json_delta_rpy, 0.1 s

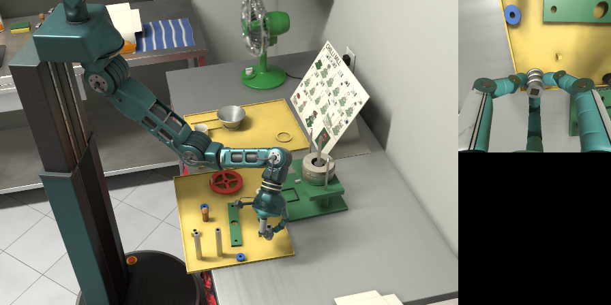R 569 -177 92, 0 0 -100, 31 95 0, 25, tips 0 -20 152, 19 11 152, -17 10 152. Base. Camera 651 -1309 1356, -13 75 -64, 99 13 -4

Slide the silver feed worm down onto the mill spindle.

{"arm": {"position": {"x": 9.6, "y": 9.5, "z": 11.4}, "rotation": {"roll": 0.0, "pitch": -0.1, "yaw": 3.7}, "grip": 0.07}}
